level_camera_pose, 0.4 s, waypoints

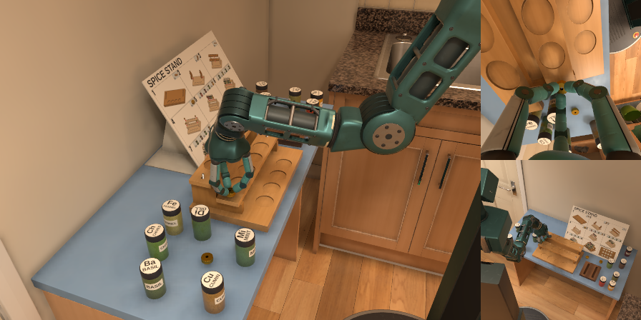R -41 587 736, 0 100 0, 38 0 -93, 12, tips 0 -12 152, 13 8 152, -14 8 153. Base. Camera 680, -2 57 82, 100 3 0
R490647434500600500538500407012t500500500i500500500m500500500 B500500500

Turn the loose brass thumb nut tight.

R490646434500600500476500403012i499500500
